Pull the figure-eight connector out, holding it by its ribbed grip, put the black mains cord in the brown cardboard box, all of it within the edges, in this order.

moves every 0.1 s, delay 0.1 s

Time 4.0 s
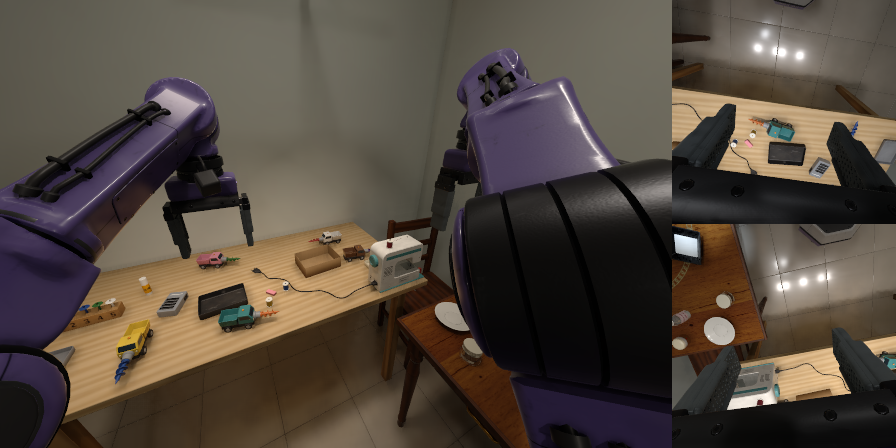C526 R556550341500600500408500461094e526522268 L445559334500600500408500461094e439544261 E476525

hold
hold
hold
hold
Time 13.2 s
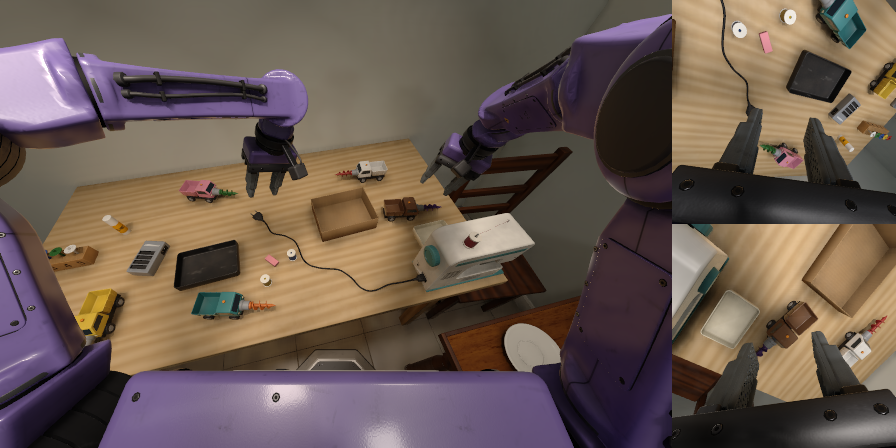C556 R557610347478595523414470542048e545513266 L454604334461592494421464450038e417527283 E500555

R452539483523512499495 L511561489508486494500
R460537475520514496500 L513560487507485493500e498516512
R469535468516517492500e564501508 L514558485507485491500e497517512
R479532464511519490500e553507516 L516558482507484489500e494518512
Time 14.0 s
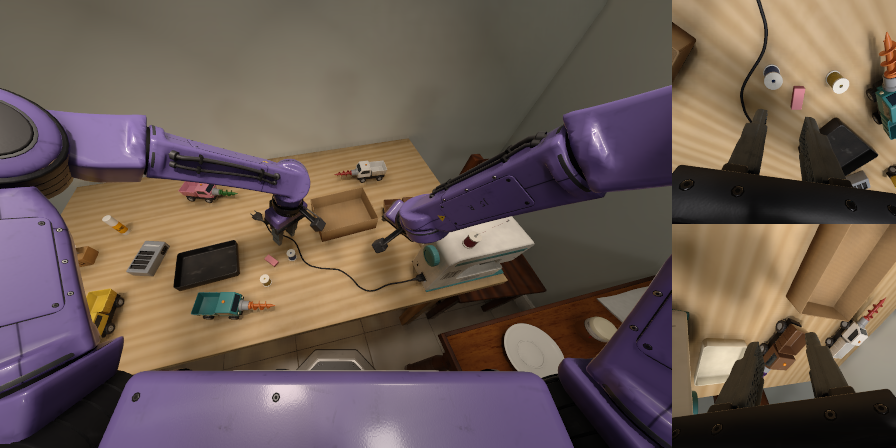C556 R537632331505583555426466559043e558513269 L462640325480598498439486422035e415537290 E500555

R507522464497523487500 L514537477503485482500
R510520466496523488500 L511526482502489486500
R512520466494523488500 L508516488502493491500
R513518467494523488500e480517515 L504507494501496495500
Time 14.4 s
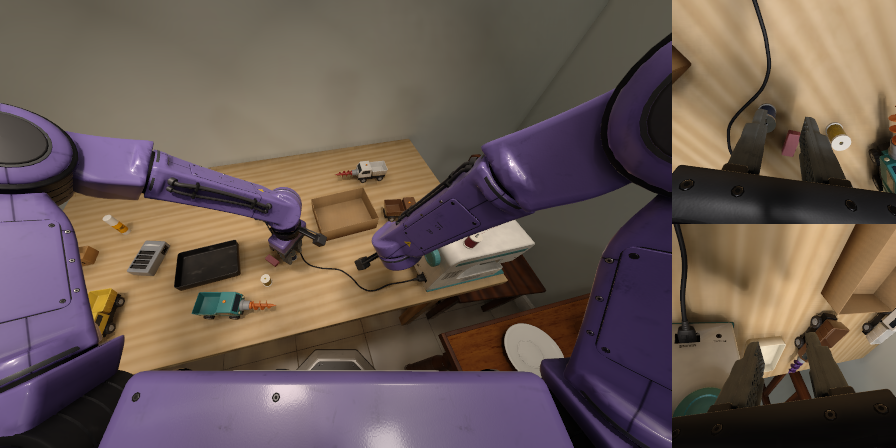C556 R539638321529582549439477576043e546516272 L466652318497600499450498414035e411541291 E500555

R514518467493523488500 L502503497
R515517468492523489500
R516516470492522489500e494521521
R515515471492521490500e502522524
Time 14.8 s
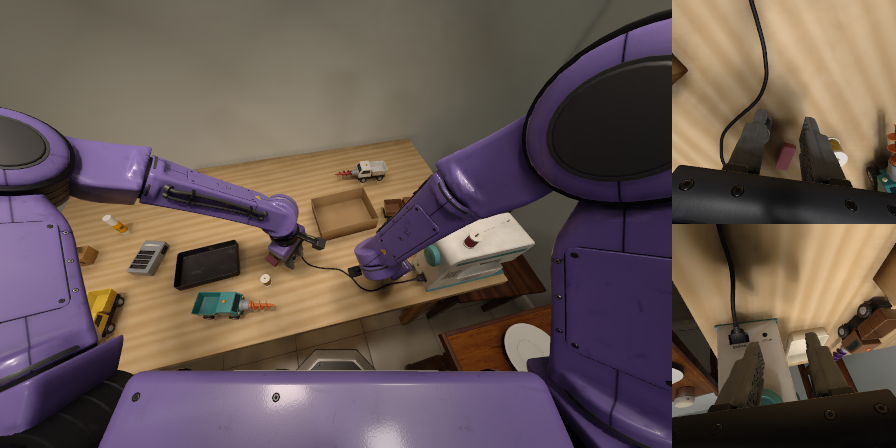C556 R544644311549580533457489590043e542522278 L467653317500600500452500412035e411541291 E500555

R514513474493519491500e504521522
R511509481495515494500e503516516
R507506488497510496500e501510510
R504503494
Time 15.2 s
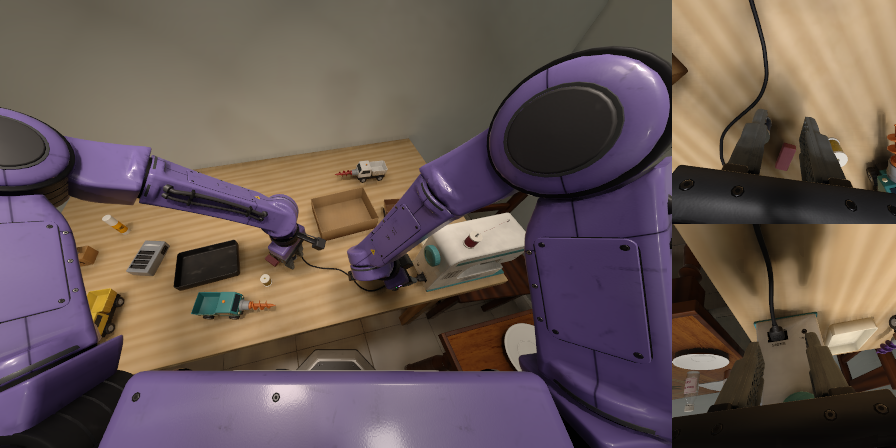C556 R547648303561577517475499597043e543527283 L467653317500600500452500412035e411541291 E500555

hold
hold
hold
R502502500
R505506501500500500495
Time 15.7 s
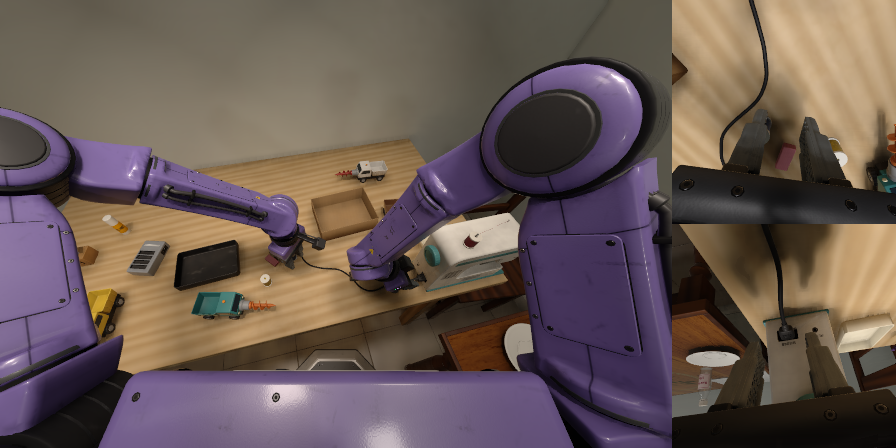C556 R548648302563577514478500598043e543528284 L467653317500600500452500412035e411541291 E500555

R512514503
R518521505500500500492
R522525506
R522526506
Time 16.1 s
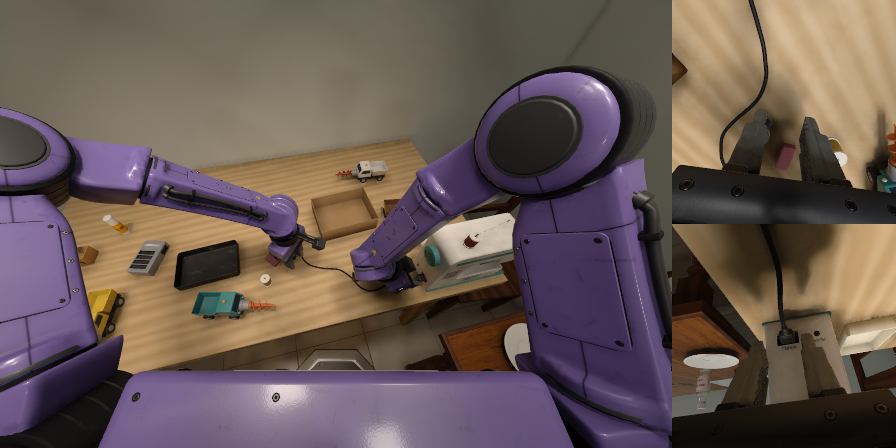C556 R552653303563577514478500598035e543532287 L467653317500600500452500412035e411541291 E500555

R519523505
R515519504
R511513503
R507508502
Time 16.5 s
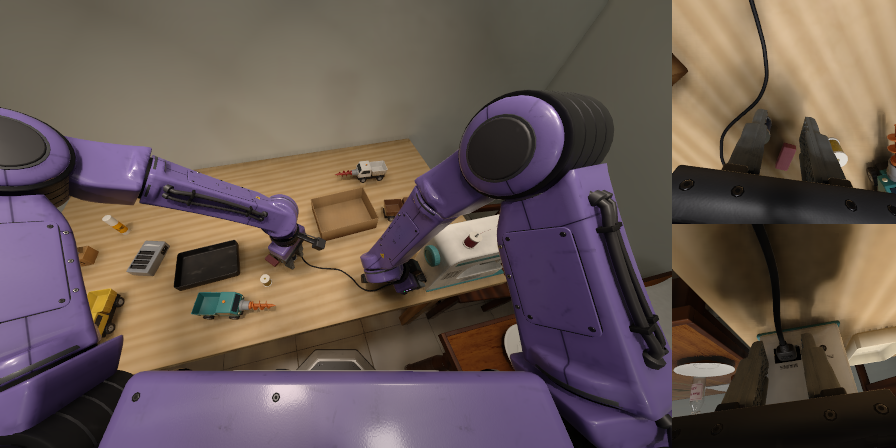C556 R558660305563577514478500598035e543537290 L467653317500600500452500412035e411541291 E500555

hold
hold
R501501500
R501500500500500500464
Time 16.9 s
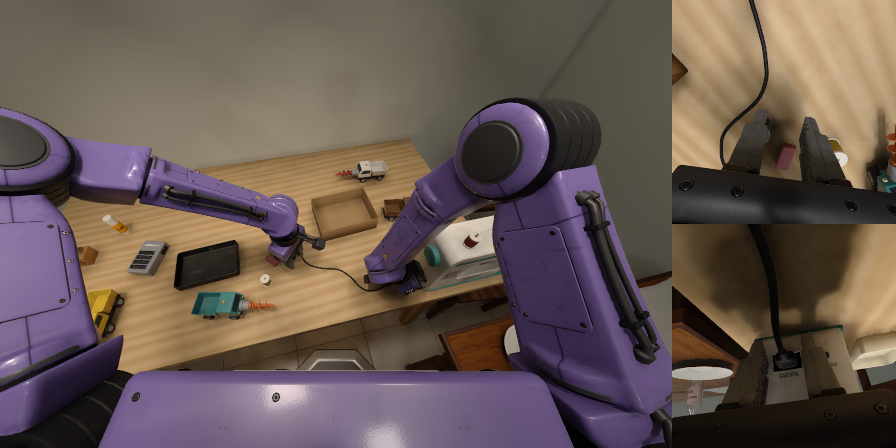C556 R559661305563577514478500598035e543537291 L467653317500600500452500412035e411541291 E500555

hold
R500500500
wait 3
R498500499
R496500499e502502501
R493500498e504503503
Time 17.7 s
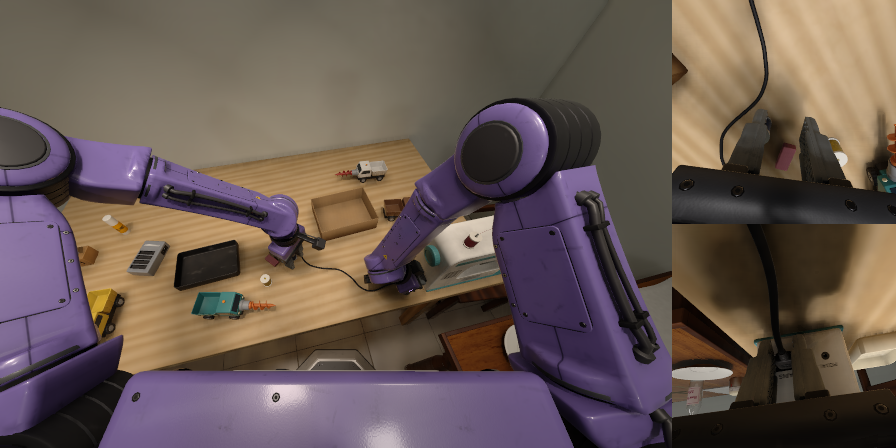C556 R559661305563577514478500598020e543538291 L467653317500600500452500412035e411541291 E500555

R489500497e506503503
R485500496
R481500495
R479499494
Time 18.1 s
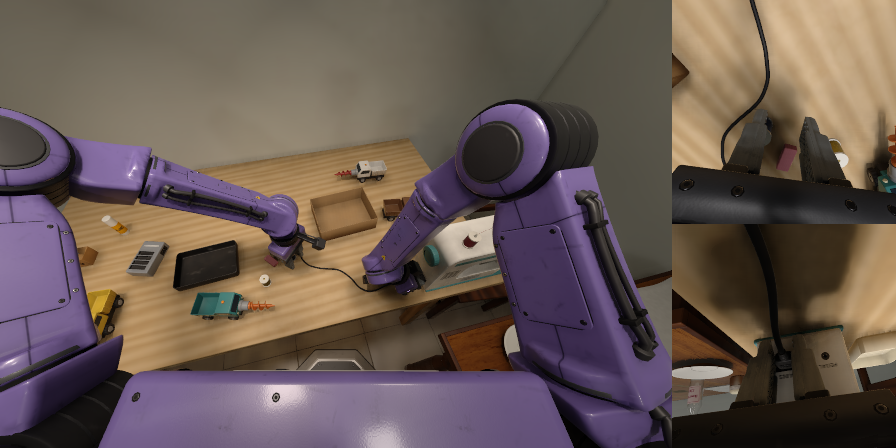C556 R557661305564576515478500598020e543539291 L466653317500600500452500412035e409541291 E500555

R479499494
R486499496
R495500499
hold
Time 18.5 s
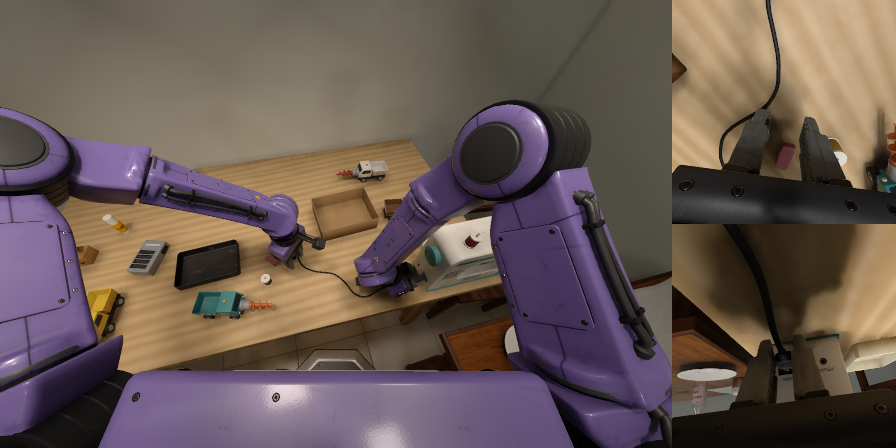C556 R553661303563576514478500598020e544539292 L467653317500600500452500412035e411541291 E500555

hold
hold
hold
hold
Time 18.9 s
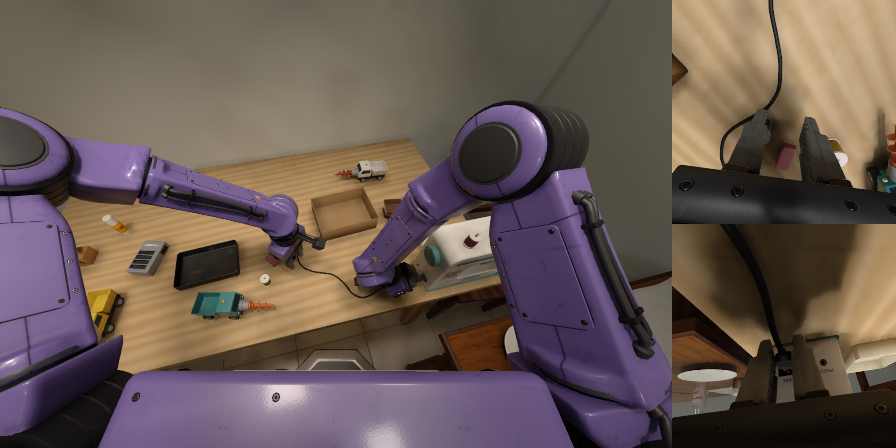C556 R552661303563577514478500598020e543539292 L467653317500600500452500412035e411541291 E500555

L503502500500501500500
L506505500500502500496
L512512500500503500500
L516518500500504500500e516514513
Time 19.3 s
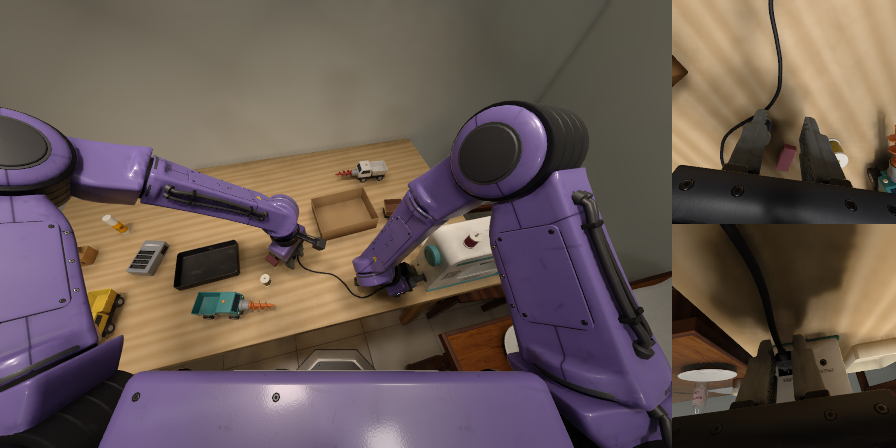C556 R552661303563577514478500598020e543539292 L468653317500600500451500413031e412542292 E500555

L516526500500504500500e517518515
L513530499e516521515
L508530500
L504525499
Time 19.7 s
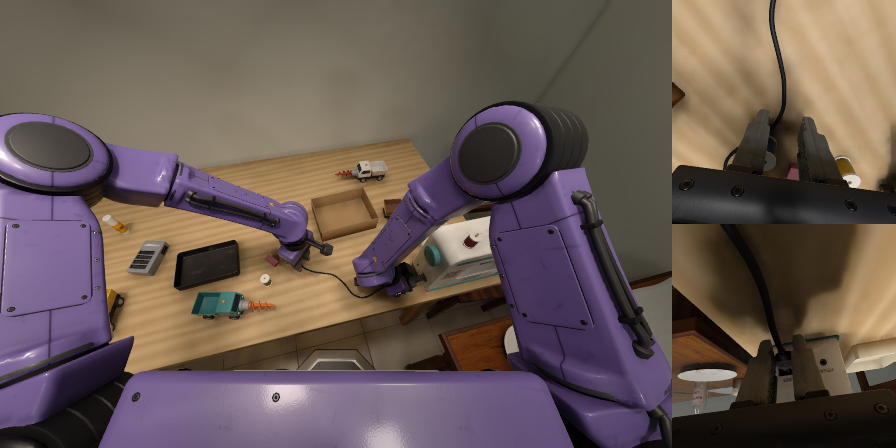C556 R552661303563577514478500598020e543539292 L472661317500600500448499415031e417548296 E500555

L501518500
L500511499
hold
L500502500
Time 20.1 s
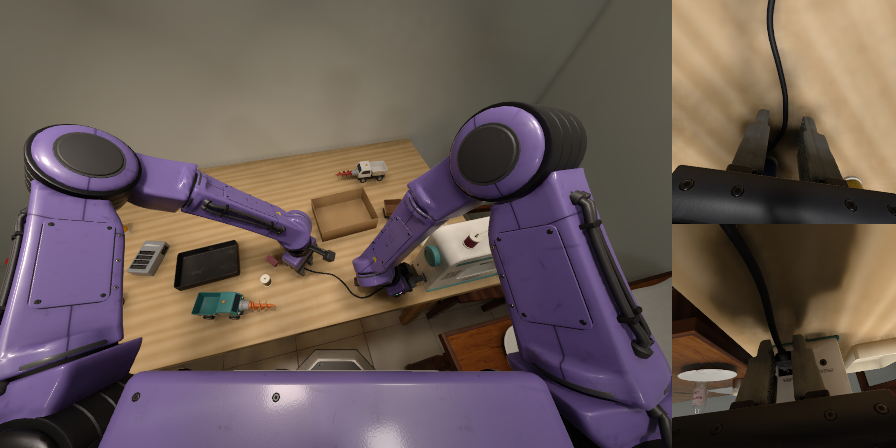C556 R552661303563577514478500598020e543539292 L473667317500600500447500415031e419551298 E500555

hold
L500500500500501500469
hold
hold
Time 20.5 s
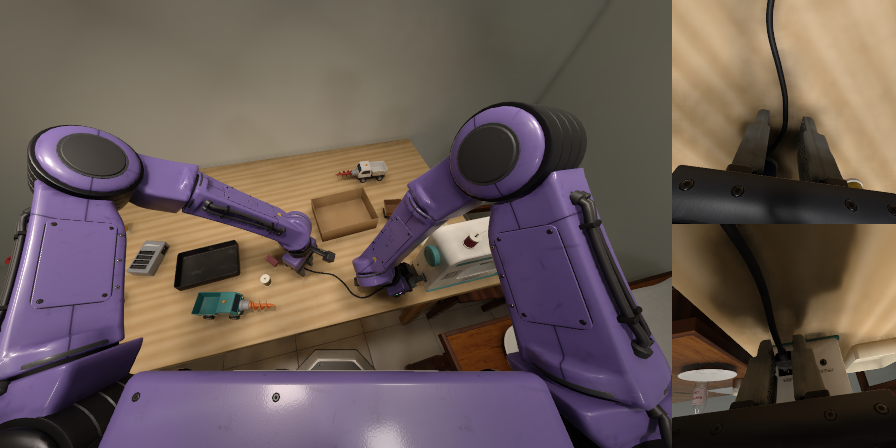C556 R552661303563577514478500598020e543539292 L473667317500600500447500415013e419551298 E500555

hold
hold
hold
R499499499 L503499501
R498496499 L507495504
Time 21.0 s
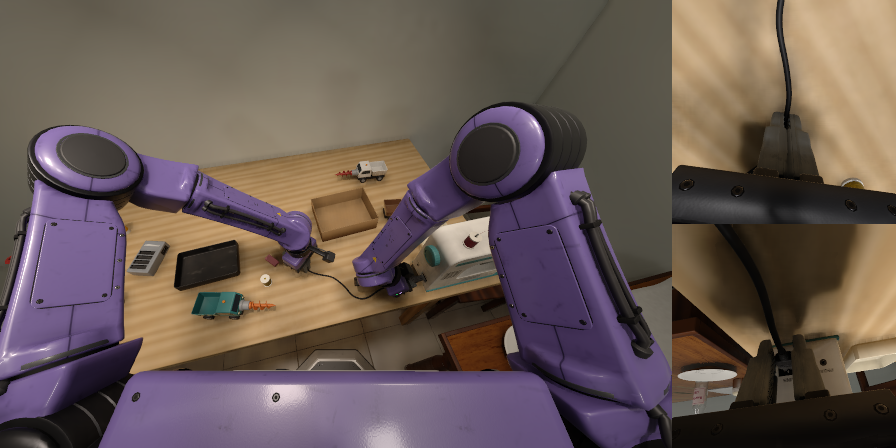C556 R552661303563577514478500598020e543539292 L473667317500600500447500415004e419551298 E500555

R494487498499498501500 L515483509500500498500
R489477496498496503500 L521469514499501497500e498493497
R483465496497494504500 L520452515499503496500e489487492
R480456496496492504500 L514439514498504495500e481482487
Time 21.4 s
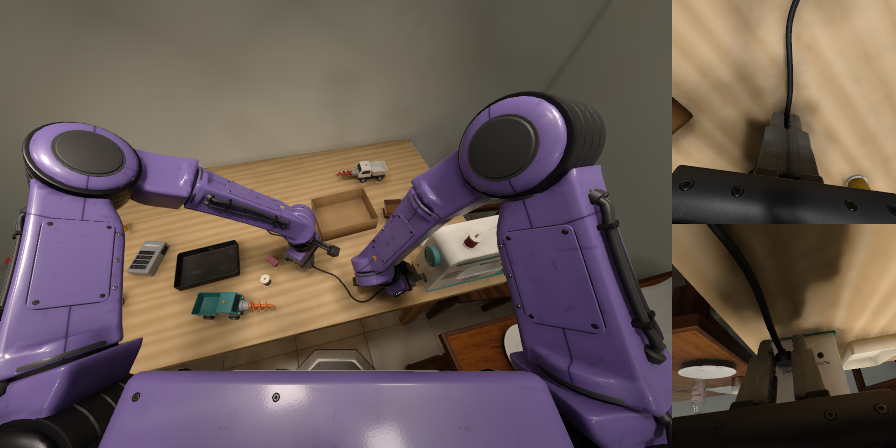C556 R549656302560578515475501597020e545534289 L478660320502600499446501416004e419549297 E500555

R478450499496491503500 L506431511498506495500e475477482
R479449502496490502500 L501428509498508496500e474477480
R480449507497490502500 L496428508498510496500e474479479
R483451511497490501500 L493429508498512497500e476481479
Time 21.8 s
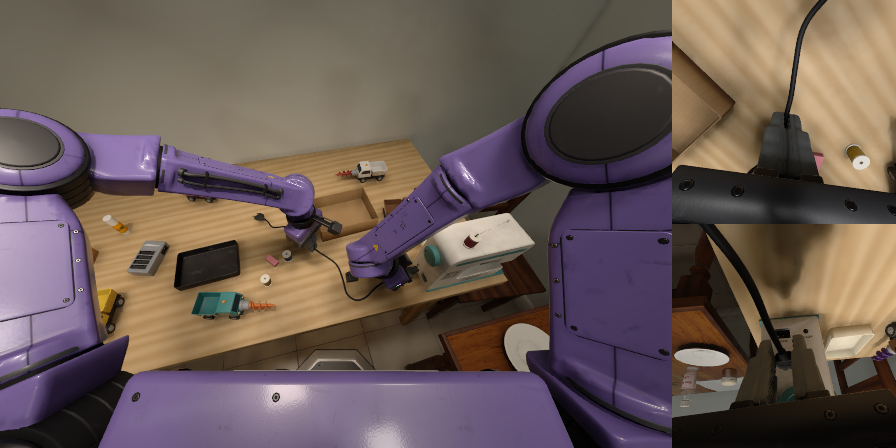C556 R543640303556581518465503594020e551522281 L480639324507600497440502420004e411542292 E500555

R486453516498490500500 L490431507499513498500e478482479
R488455521499490499500 L488433507500515499500e481484480
R490456526501489498500 L486435506500518500500e484486481
R492458530502489498500 L485437506501520500500e487488483
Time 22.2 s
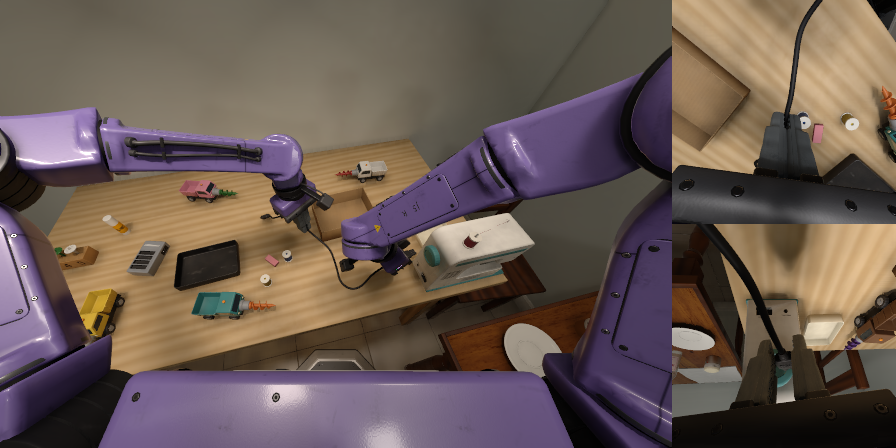C556 R539626309554581523455505589020e555515273 L476618326509600496429503430004e404537285 E500555

R495460533502488497500 L486441506501521501500e490489485
R496462535503488497500 L488444507502521501500e493490487
R498466536503487496500 L490449507502521502500e497491490
R499468536504487497500 L492454507503521502500
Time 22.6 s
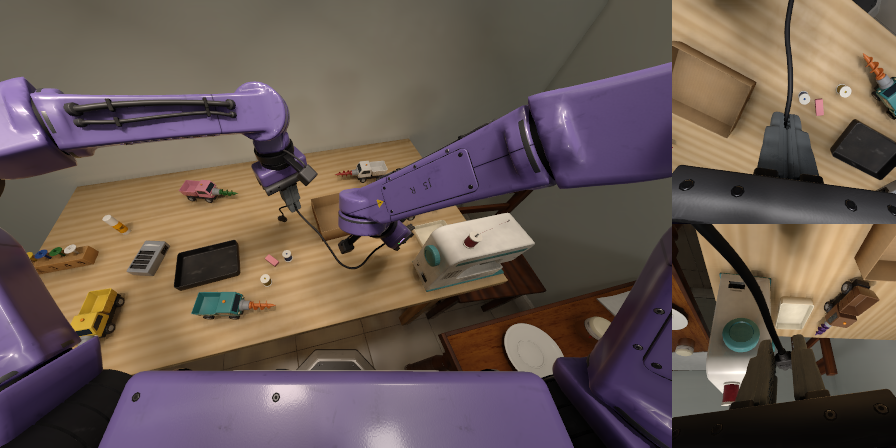C556 R537614319552579532444504582020e557512267 L472600328507600496415504448004e402533281 E500555

R501471536504487497500 L495459507503521501500
R502473535504487497500 L498463507503521501500
R503475535504486497500 L501467507504521501500
R503477534504486497500 L504470508504521500500
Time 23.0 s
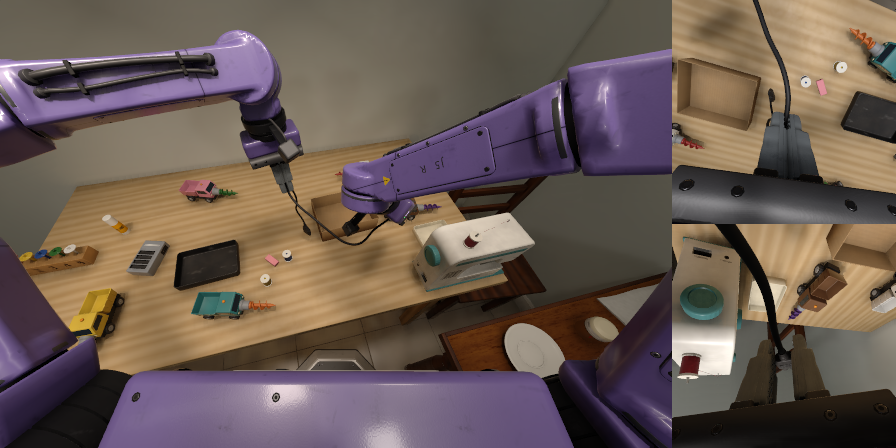C556 R538605330550576542433503574020e559510265 L471587330505600498405505468004e402531279 E500555

R503479534504485497500 L508474508504520500500e506499504
R503480533504485497500 L510477508504520500500
R503482533504484497500 L513480508504520499500
R504483533503483497500 L516482508504520499500
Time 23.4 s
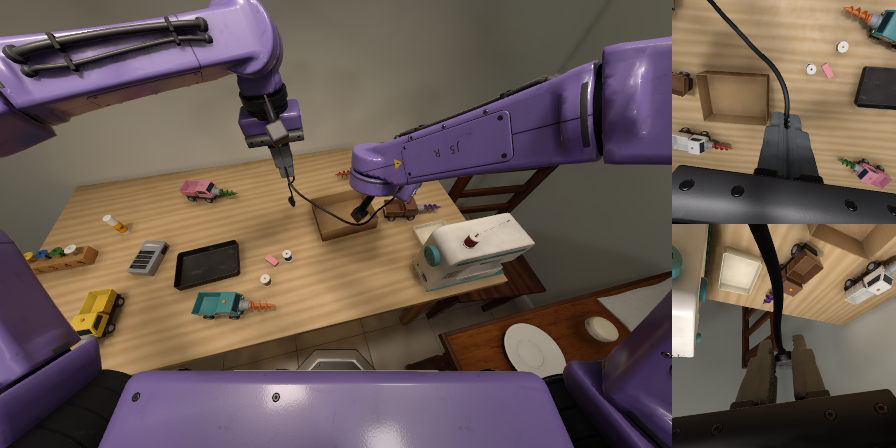C556 R538599341544573552422503562020e562510264 L474580333506600501401506490004e405531280 E500555

R505484532503482498500 L520485508505520498500
R505484531503482498500 L522488508505519498500
R505485530504481498500 L525490508505519497500
R505486529503481498500 L527492508504519497500e515507513
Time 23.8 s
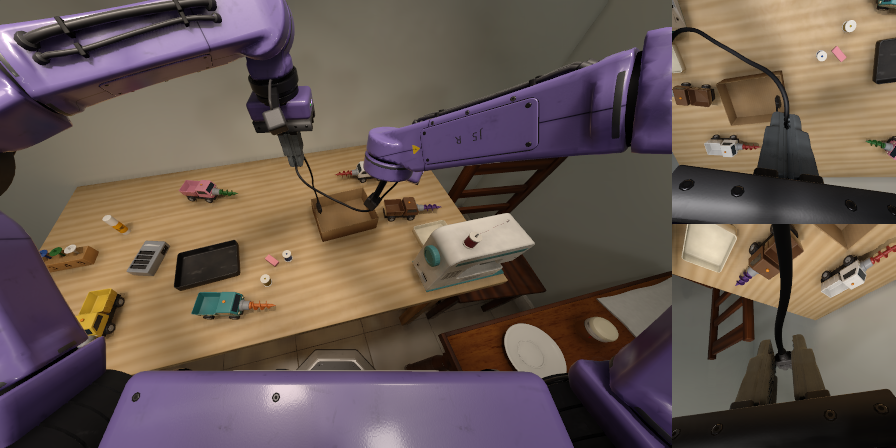C556 R540594350535570562411503546020e568510264 L480576335508600505401508511004e408531283 E500555

R505487528503480498500e520503498 L528494508504519497500
R505488528503480498500 L530497508504519497500
R505489527503480499500 L531498508504518496500
R505490526503480499500 L533499507504518496500
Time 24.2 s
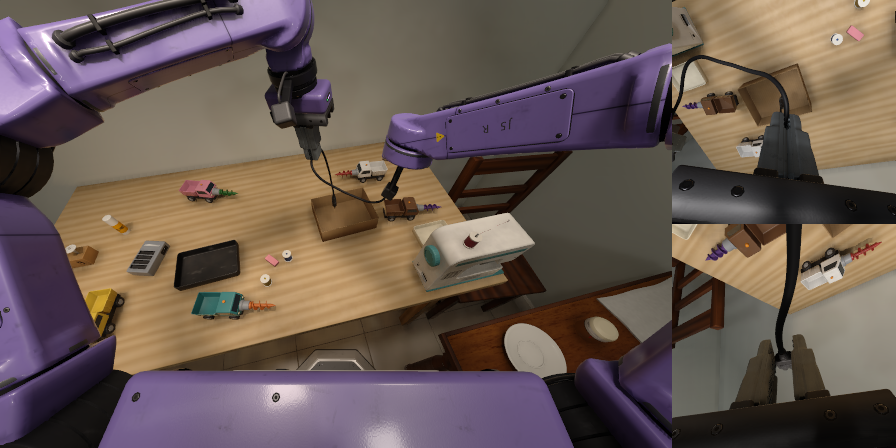C556 R541591359522568570404504527020e574511263 L489574338512599506405510531004e414533287 E500555

R505491525503480499500 L534501506503518496500
R505491524503480499500 L534502507503517496500
R505492522503482499500 L533503506503516496500e520512513
R504493519503483499500 L530503506503514496500
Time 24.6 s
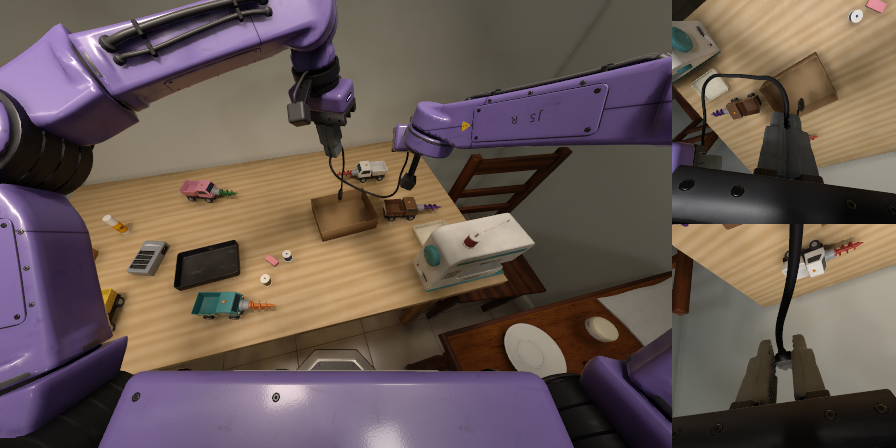C556 R543588367508565575400505506020e582514264 L499575340518598507413512548004e420535291 E500555

R503495514502487499500 L523503504502510497500
R502497509 L514502503501506498500
hold
R500499501500498500500 L502500500
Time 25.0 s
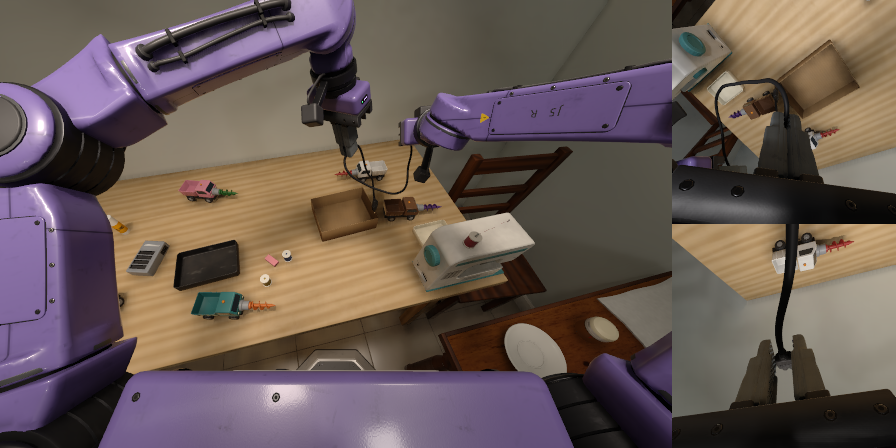C556 R544587370500564577400505495020e586516265 L505575341521598506418514556004e424537293 E500555

R499499500
hold
hold
hold
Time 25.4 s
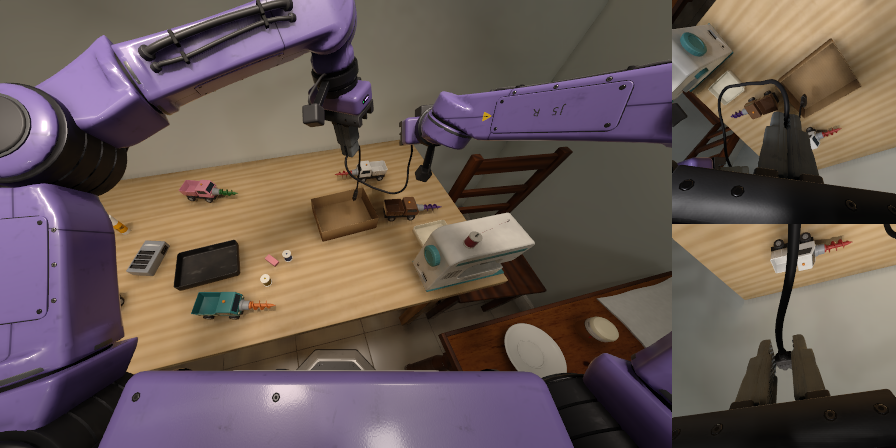C556 R544586371499564577400506494020e587517265 L505575341521598506418514556004e424538293 E500555

L500500500
hold
hold
hold
